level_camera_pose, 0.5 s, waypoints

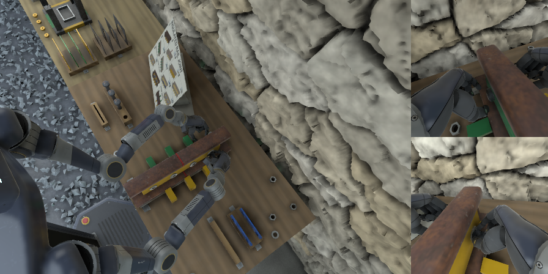R 111 1197 438, -39 71 58, 83 1 55, 7, tips 15 32 124, 15 64 125, 7 43 72, -10 40 65, -21 39 58. L 56 1192 522, 25 90 -36, -83 1 -55, 25, tips 15 -19 124, 15 -75 126, 6 -43 74, -10 -40 66, -22 -39 59. Base. Camera 1286, 6 91 40, 100 -7 0
R528799360461571558583501555007t500500500i500500500m500500500r500500500l500500500 L514798380525590464417501445025t500500500i500500500m500500500r500500500l500500500 B500500500

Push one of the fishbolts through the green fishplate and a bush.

R528799360461571558583501555006t501500500l501500500 L506782378525590464417501445025
